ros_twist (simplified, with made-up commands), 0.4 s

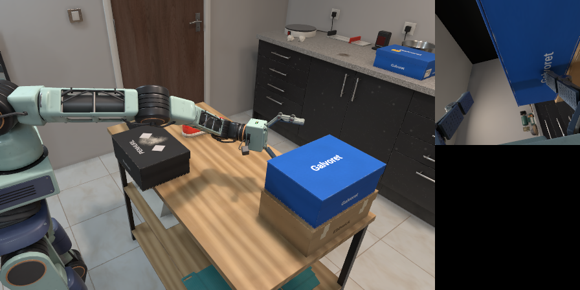R 801 -289 223, 55 -83 5, 1 -5 -100, 138. Base. Camera 81 -853 762, 48 70 -53, 83 -56 2

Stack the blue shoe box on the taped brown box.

twist: {linear: {x: -0.076, y: 0.145, z: 0.014}, angular: {x: 0.00, y: 0.01, z: 0.30}}
gripper: {position: 0.138}
cmd_vel: {linear: {x: 0.000, y: 0.000}, angular: {z: 0.000}}
